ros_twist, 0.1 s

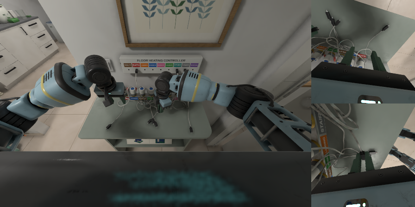R 474 -30 100, -2 4 -100, -90 -43 0, 13. L 447 189 208, 19 0 -98, -1 100 0, 50. Base. Head 0 51. Camera 106 0 605, 63 0 -77, 0 -100 0

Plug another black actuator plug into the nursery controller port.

right_twist: {linear: {x: 0.066, y: 0.004, z: 0.128}, angular: {x: 0.24, y: 0.00, z: -1.46}}
right_gripper: {position: 0.000}
left_twist: {linear: {x: 0.000, y: 0.000, z: 0.000}, angular: {x: 0.00, y: 0.00, z: 0.00}}
left_gripper: {position: 0.050}
cmd_vel: {linear: {x: 0.000, y: 0.000}, angular: {z: 0.00}}
head: {pan: 0.00, tilt: 0.00}
